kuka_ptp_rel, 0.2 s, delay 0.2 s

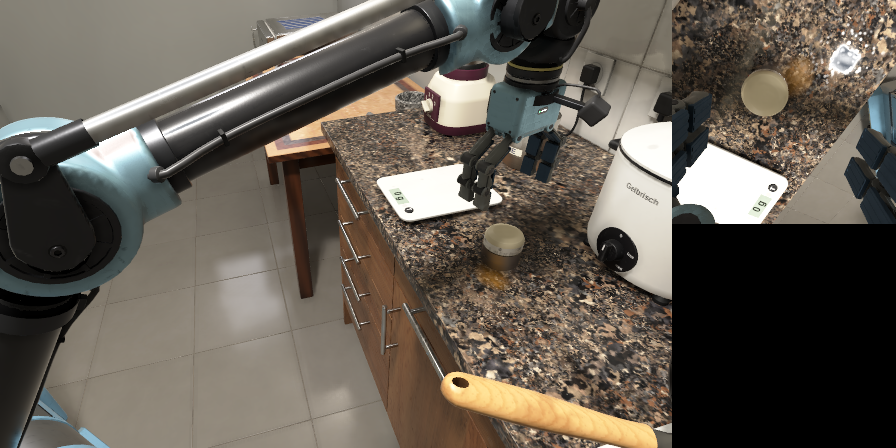R joints -59 35 78 -1 90 87, 687 695 152, 0 0 -100, -48 -88 1, 119. Camera 748 120 488, -43 68 -59, 86 50 -5

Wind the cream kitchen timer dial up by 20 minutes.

END
